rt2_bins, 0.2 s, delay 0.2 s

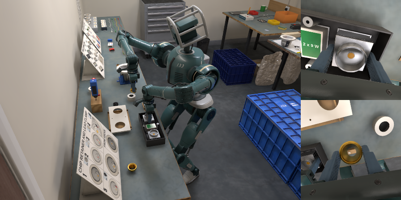R 360 -122 167, 0 0 -100, -34 -94 0, 44. L 360 71 48, 0 0 -100, -34 -94 0, 63. Base. Camera 949 1037 971, -44 -70 -57, -85 53 0

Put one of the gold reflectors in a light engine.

0 128 128 128 128 128 128 167 128 128 124 128 128 128 131 128 128 128
